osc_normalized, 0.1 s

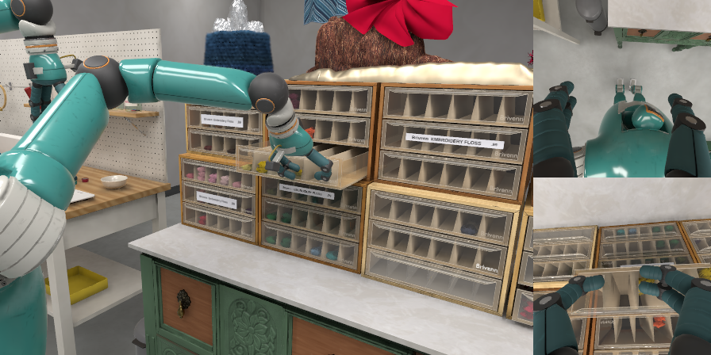R 574 -365 1178, 64 -1 -77, 2 100 0, 43, tips 0 -31 129, 12 29 130, -12 29 130. L 298 90 1281, 13 0 -99, 0 -100 0, 126, tips 0 75 145, 12 -74 147, -12 -74 147. Camera -201 -775 1391, 81 54 -24, 56 -83 1

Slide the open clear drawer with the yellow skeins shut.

[0.102, -0.002, 0.002, -0.001, -0.008, 0.002, 0.31, 0.000, 0.000, 0.000, 0.000, 0.000, 0.000, 0.000, 0.000, 0.000, 0.000, 0.000, 0.000, 0.000, 0.000, 0.000, -1.00, 0.000, 0.000, 0.000, 0.000, 0.000, 0.000, 0.000, 0.000, 0.000]
